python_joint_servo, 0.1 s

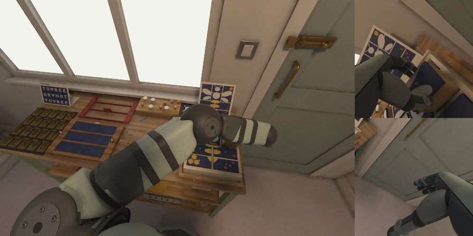R joints 153 -12 -61 124 -57 -9 -17, 430 -358 358, 0 0 -100, 100 0 0, 81, tips 13 -10 103, 18 89 104, 3 90 105, -11 90 102. L joints 103 -23 42 55 61 1 5, 603 -32 144, 4 12 -99, -97 -24 -7, 49, tips 13 -9 104, 20 -71 105, 5 -70 105, -8 -36 47. Torso joints 796. Base. Head 26 49. Camera 125 32 727, 59 29 -75, 44 -90 0
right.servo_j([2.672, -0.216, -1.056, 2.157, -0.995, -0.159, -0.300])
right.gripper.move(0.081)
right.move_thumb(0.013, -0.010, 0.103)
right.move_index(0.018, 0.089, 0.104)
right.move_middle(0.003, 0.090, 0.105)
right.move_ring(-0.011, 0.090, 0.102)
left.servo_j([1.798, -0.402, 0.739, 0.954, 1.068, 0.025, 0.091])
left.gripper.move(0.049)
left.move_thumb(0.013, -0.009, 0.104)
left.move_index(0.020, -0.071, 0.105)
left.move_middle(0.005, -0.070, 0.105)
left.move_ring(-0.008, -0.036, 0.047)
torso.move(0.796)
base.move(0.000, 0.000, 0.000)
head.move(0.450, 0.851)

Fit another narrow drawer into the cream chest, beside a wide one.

right.servo_j([2.673, -0.217, -1.055, 2.156, -0.995, -0.159, -0.298])
left.servo_j([1.777, -0.364, 0.806, 0.958, 1.089, 0.083, 0.058])
left.gripper.move(0.034)
left.move_thumb(0.013, -0.023, 0.103)
left.move_index(0.020, -0.065, 0.105)
left.move_middle(0.005, -0.062, 0.104)
